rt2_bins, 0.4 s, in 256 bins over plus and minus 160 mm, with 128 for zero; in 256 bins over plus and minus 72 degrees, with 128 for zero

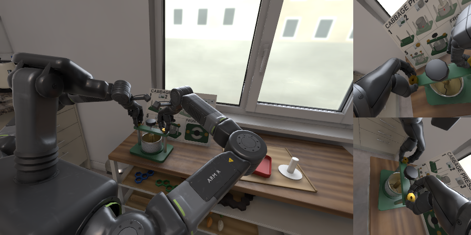R 583 -46 155, 0 -1 -100, 55 83 -1, 19, tips 18 30 124, 24 64 125, 5 64 125, -9 40 60, -21 39 54. L 586 110 154, 0 -1 -100, -97 -25 0, 21, tips 14 -29 124, 24 -65 125, 6 -66 125, -9 -41 58, -21 -40 53. Base. Camera -25 -341 539, 84 33 -43, 38 -93 3

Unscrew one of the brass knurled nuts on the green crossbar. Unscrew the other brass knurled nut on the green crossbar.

0 128 128 128 128 128 162 238 126 115 133 129 135 131 129 134 131 128 129 127 128 129 126 128 128 128 128 128 163 238 128 133 130 128 125 129 128 125 129 128 127 127 128 127 127 128 128 128
